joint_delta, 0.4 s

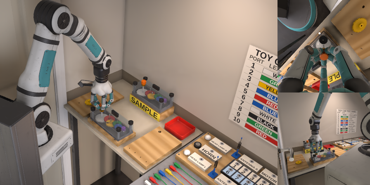R joints 5 19 124 0 38 23, 485 -37 908, 0 0 -100, 89 -46 0, 17, tips 0 -16 146, 16 -5 146, 10 14 146, -10 14 146, -15 -5 146. Torso joints 667. Base. Camera -640 -737 1928, 75 34 -58, 45 -89 7

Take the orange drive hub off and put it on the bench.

R498499497502503500485t500520487i472506480m483477480r518478480l527509480
